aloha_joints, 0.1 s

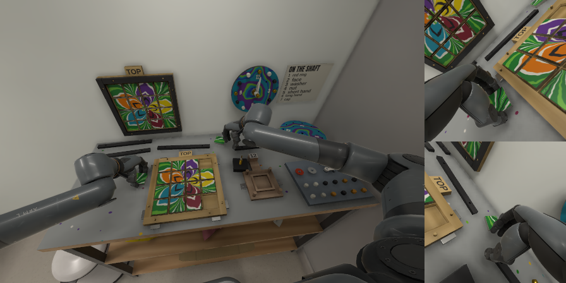R joints 40 67 -50 113 49 -57 42, 606 -203 59, 0 0 -100, 96 29 0, 36, tips 17 22 124, 26 72 125, 6 76 125, -13 40 67. L joints 39 75 -63 125 35 -50 58, 538 187 16, 1 0 -100, -96 29 -1, 47, tips 16 -13 123, 26 -76 125, 6 -76 125, -13 -40 66. Torso joints 588. Base. Camera 131 -17 547, 71 -15 -69, -21 -98 0
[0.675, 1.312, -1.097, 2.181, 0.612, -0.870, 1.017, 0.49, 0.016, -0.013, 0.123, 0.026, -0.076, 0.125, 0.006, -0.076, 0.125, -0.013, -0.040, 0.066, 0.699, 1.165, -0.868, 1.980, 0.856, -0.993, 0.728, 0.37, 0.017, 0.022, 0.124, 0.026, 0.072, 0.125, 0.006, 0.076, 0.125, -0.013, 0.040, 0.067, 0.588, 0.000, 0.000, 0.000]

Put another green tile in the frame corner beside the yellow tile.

[0.683, 1.321, -1.090, 2.192, 0.629, -0.880, 1.013, 0.31, 0.017, -0.024, 0.122, 0.026, -0.073, 0.124, 0.006, -0.072, 0.123, -0.013, -0.040, 0.063, 0.635, 1.255, -0.825, 1.980, 0.844, -0.982, 0.807, 0.32, 0.017, 0.024, 0.124, 0.026, 0.070, 0.125, 0.006, 0.071, 0.125, -0.013, 0.040, 0.066, 0.588, 0.000, 0.000, 0.000]
